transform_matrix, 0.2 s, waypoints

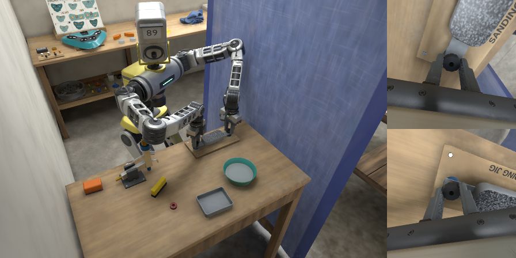R 326 -65 869, 0 0 -100, -8 100 0, 28. L 417 118 869, 0 0 -100, -97 25 0, 29. Base. Camera 869 -921 1801, -42 64 -64, 83 55 1
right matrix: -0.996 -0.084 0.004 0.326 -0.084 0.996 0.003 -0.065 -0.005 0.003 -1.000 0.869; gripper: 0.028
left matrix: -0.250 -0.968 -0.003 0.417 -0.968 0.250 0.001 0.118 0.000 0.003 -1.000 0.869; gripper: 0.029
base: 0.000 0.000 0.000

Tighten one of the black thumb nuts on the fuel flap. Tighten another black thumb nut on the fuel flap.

right matrix: -0.924 0.382 -0.002 0.326 0.382 0.924 0.005 -0.066 0.004 0.004 -1.000 0.869; gripper: 0.000
left matrix: -0.666 -0.746 -0.002 0.418 -0.746 0.666 0.002 0.117 0.000 0.003 -1.000 0.869; gripper: 0.001
